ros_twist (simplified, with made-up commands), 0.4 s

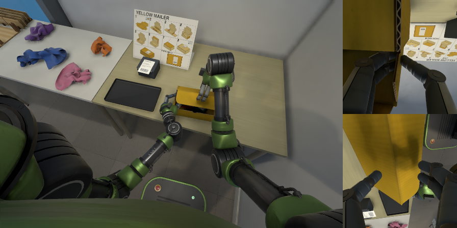R 576 -17 199, -11 14 -99, -99 -2 10, 62, tips 0 -41 145, 12 39 147, -12 39 147. L 595 108 106, 97 -13 -20, 15 99 8, 0, tips 0 7 144, 12 -8 146, -12 -7 146. Base. Camera 97 17 806, 47 11 -87, 24 -97 0

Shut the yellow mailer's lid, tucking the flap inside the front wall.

right_twist: {linear: {x: 0.001, y: 0.000, z: -0.026}, angular: {x: 0.00, y: 0.00, z: 0.00}}
right_gripper: {position: 0.062}
right_thumb: {thumb_x: 0.000, thumb_y: 0.000, thumb_z: 0.000}
right_index: {index_x: 0.000, index_y: 0.000, index_z: 0.000}
right_middle: {middle_x: 0.000, middle_y: 0.000, middle_z: 0.000}
left_twist: {linear: {x: 0.000, y: 0.000, z: 0.000}, angular: {x: 0.00, y: 0.00, z: 0.00}}
left_gripper: {position: 0.000}
left_thumb: {thumb_x: 0.000, thumb_y: 0.003, thumb_z: 0.002}
left_index: {index_x: 0.000, index_y: 0.002, index_z: -0.003}
left_middle: {middle_x: 0.000, middle_y: 0.000, middle_z: 0.000}
cmd_vel: {linear: {x: 0.000, y: 0.000}, angular: {z: 0.000}}
